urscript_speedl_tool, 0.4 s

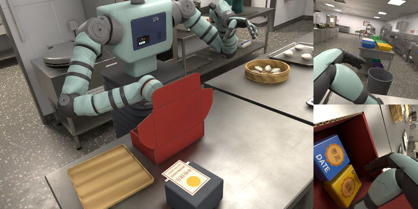R 42 532 759, 20 91 -35, 77 7 63, 77, tips 13 -5 105, 18 84 105, 3 84 105. L 262 250 868, -33 49 -81, -85 22 48, 81, tips 13 10 103, 18 -89 104, 3 -89 105. Base. Camera 591, -5 49 87, 99 10 0

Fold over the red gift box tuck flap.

speedl(in_tool([0.040, -0.008, -0.164, 0.00, 0.00, 0.00]), a=5) # right
rq_move(11) # right
set_thumb([0.000, 0.000, 0.000]) # right
set_index([0.000, 0.000, 0.000]) # right
set_middle([0.003, 0.000, 0.000]) # right
speedl(in_tool([0.000, 0.000, 0.000, 0.00, 0.00, 0.00]), a=5) # left
rq_move(0) # left
set_thumb([0.000, 0.000, 0.000]) # left
set_index([0.000, 0.000, 0.000]) # left
set_middle([0.000, 0.000, 0.000]) # left
set_base([0.000, 0.000, 0.000])
